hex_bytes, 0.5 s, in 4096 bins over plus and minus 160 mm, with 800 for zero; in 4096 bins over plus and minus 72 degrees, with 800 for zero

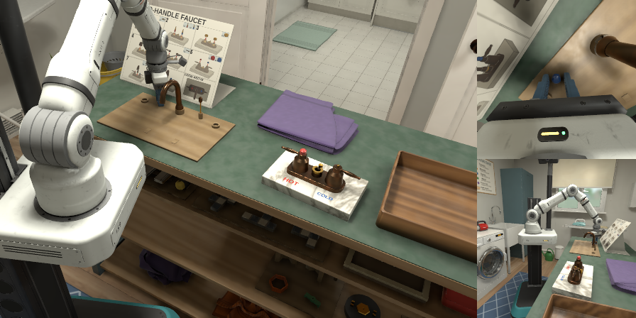R -241 732 1260, 0 100 0, 32 0 -95, 30. Base. Camera 753, 3 61 79, 100 -6 0

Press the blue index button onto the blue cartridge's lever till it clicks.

800800800800800800FFF800800800
